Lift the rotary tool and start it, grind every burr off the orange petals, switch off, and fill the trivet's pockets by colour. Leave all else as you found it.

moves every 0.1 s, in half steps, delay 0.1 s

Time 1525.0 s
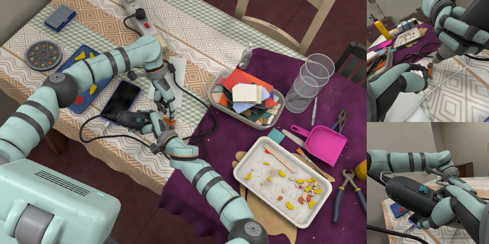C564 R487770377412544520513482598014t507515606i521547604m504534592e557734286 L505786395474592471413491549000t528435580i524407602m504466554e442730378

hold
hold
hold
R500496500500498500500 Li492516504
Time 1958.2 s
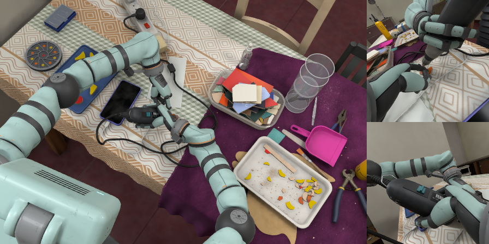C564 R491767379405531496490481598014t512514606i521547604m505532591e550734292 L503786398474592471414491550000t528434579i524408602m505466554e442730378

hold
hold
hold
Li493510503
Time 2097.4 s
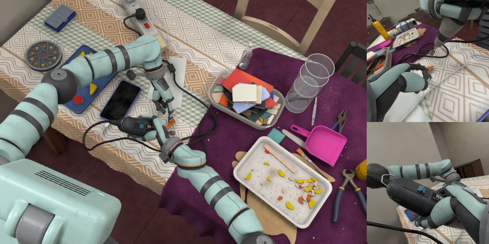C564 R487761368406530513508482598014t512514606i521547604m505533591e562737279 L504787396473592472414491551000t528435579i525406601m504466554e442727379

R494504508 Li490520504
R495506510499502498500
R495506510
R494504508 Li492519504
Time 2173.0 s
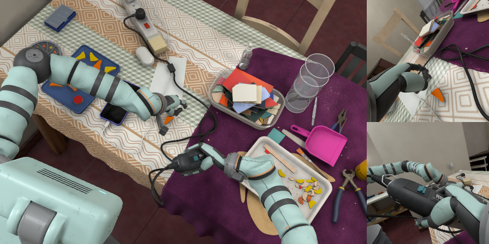C564 R522749337412536469464491593013t512514606i521547604m505532591e578707263 L515780388500600500431500428000t528435579i524408602m504466554e428714385

L500496503500458500500
L502494506500448500500
L504494505500444500500
L503494503503444500500e552496487
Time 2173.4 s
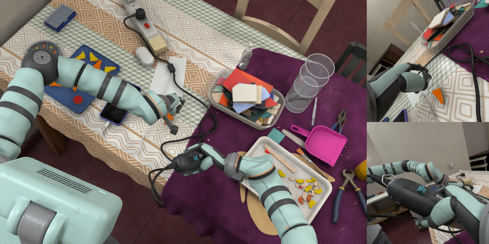C564 R522749337412536469464491593013t512514606i521547604m505532591e578707263 L515779389500600499458499409000t528435579i524408602m504466554e435715383

L500496503503454500500
L500496503500466500500
L500496500500482500500
hold
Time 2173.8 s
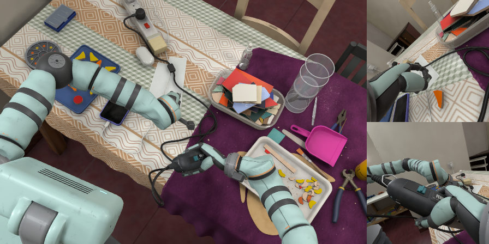C564 R522749337412536469464491593013t512514606i521547604m505532591e578707263 L516779390500600499486499401000t528435579i524408602m504466554e441714382

hold
hold
hold
hold
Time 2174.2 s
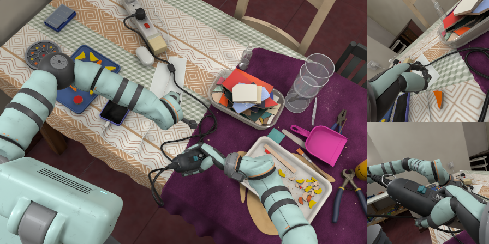C564 R522749337412536469464491593013t512514606i521547604m505532591e578707263 L516779390500600500489500401000t528435579i524408602m504466554e442713381

hold
hold
hold
hold
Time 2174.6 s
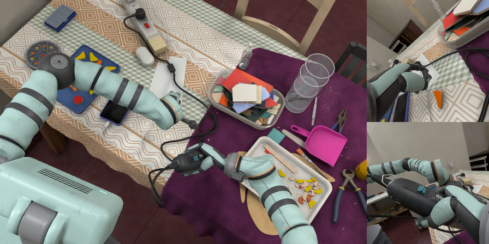C564 R522749337412536469464491593013t512514606i521547604m505532591e578707263 L516779390500600500488500401000t528435579i524408602m504466554e442713381

hold
hold
hold
hold
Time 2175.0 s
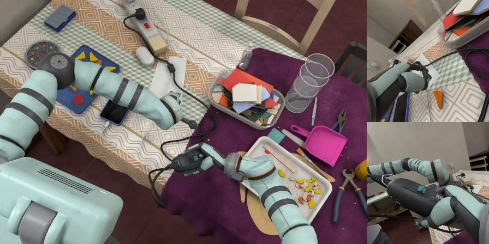C564 R522749337412536469464491593013t512514606i521547604m505532591e578707263 L516779390500600500488500401000t528435579i524408602m504466554e442713381

hold
hold
hold
hold
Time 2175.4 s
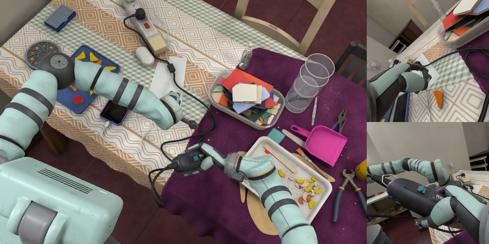C564 R522749337412536469464491593013t512514606i521547604m505532591e578707263 L516779390500600500488500401000t528435579i524408602m504466554e442713381

hold
hold
hold
hold
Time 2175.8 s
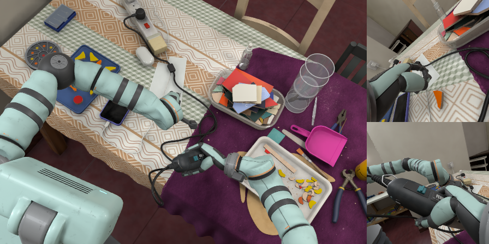C564 R522749337412536469464491593013t512514606i521547604m505532591e578707263 L516779390500600500488500401000t528435579i524408602m504466554e442713381

hold
hold
Lt500503505i499500500
Lt498520519i496501501m500500502
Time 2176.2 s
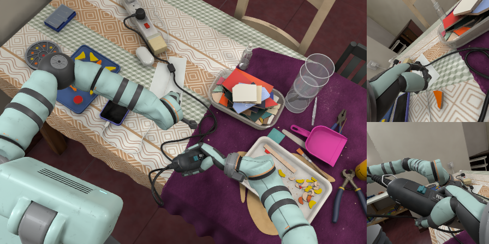C564 R522749337412536469464491593013t512514606i521547604m505532591e578707263 L516779390500600500488500401000t528435579i524408602m504466554e442713381

Lt493544526i492502501m501499505
Lt488564520i491503502m501499506
Lt488553508i493502501
Lt491537498m500498504
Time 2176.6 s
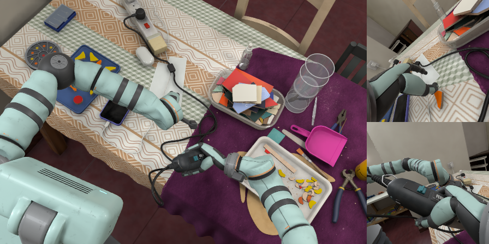C564 R522749337412536469464491593013t512514606i521547604m505532591e578707263 L516779390500600500488500401034t520484607i515410603m505465559e442713381

Lt495518496m500498503
hold
Lt499504499
L493492501500506500500
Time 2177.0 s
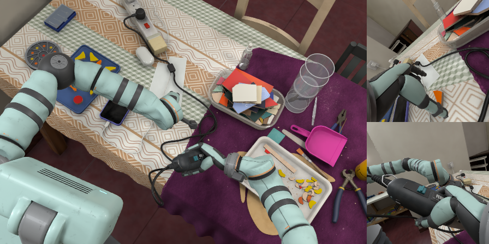C564 R522749337412536469464491593013t512514606i521547604m505532591e578707263 L516779390500600500488500401059t513509604i513411604m505463562e442713381

L490484503500514500500
L481472508500528500500
L475462514500540500500
L469456516500548500500
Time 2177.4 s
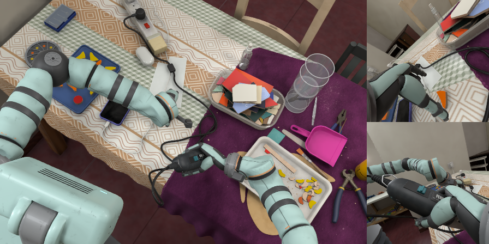C564 R522749337412536469464491593013t512514606i521547604m505532591e578707263 L514776391500600500477500403061t513511603i513411604m505463562e437712383

L467454517500552500500
L467454517499554498500
L467454517499554498500
L469454516500552500500
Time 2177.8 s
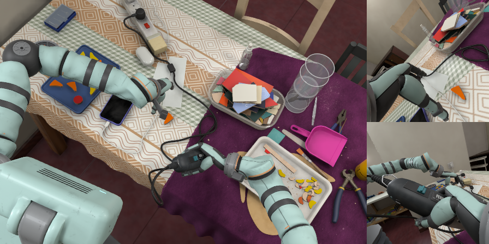C564 R522749337412536469464491593013t512514606i521547604m505532591e578707263 L507767395500600500442500419061t513511603i513411604m505463562e420707386

L470456515500550500500
L476466512500540500500
L485476507500526500500e482486497
L491486502500514500500
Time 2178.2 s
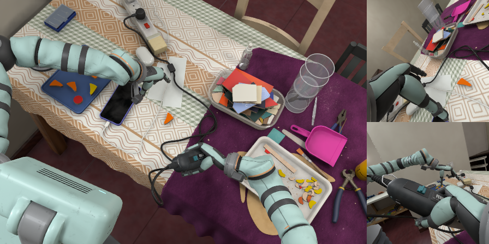C564 R521749337412536469464491593013t512514606i521547604m505532591e578708263 L501758399500600500416500446061t513511603i513411604m505463562e407702385

hold
hold
R504492502506502498500 L505498488500504497500t500499501i500502501
R509490508512504498500 L514496473501512492500t500493501i500507501
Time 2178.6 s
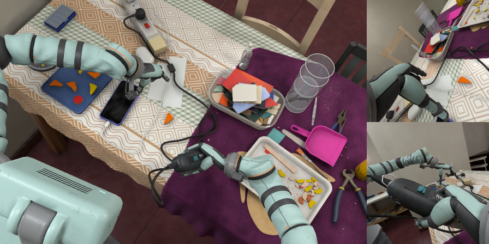C564 R522749337412536469464490593013t512514606i521547604m505532591e578708263 L501757399501600500414500450061t513511603i513411604m505463562e406702385

R517488517521506498500 L524496454504522483500t500493501i500508501
R524486525531508497500 L532496442505528478500t500487503i500513503m500500499
R528486526536510499500 L537494435504534473500t500497500i500503500m500500501
R528486526537510497500 L537488432505536472500t500494501i500507501m500501500
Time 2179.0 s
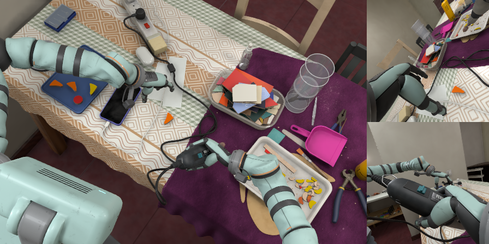C564 R525748341411541479467477592013t512514606i521547604m505532591e578710262 L506757391511599501408511463048t513502605i513420606m505463562e406705385

R526486528537510497500 L532474439505536472500t500481500i501520499m500500498
R526486528537510497500 L528460447504536471500t500502499i500498499m499500500
R526486528536510496500 L527450451504536471500t500498500i500500499m500499500
R526484528534510497500 L525444452505538472500t500510499i500488499m500500501
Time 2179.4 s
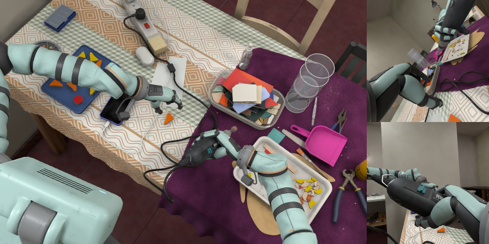C564 R533746349411546500474450582013t512514606i521547604m505532591e578718262 L515751377535594498406534493034t513493606i513430606m505463562e405708385

R526486528536510499500 L524444454504538473500
R526488525534510497500 L525446455504536473500
R518488519524508498500 L526446454505536472500t500502499
R509490511516506500500 L527444451505538469500
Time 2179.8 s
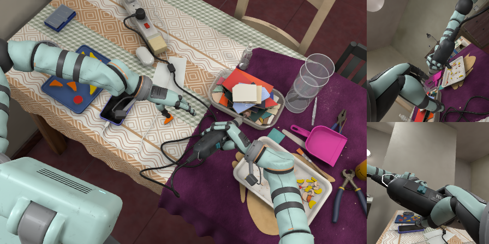C564 R539744356413546518478431569013t512514606i521547604m505532591e576723264 L521739367551585489417552519044t513500605i513422605m505463562e408707385

R503494503509502498500 L524446454504536471500
L520450459504534473500
R499494498 L517462467504526480500
L510474478502516487500
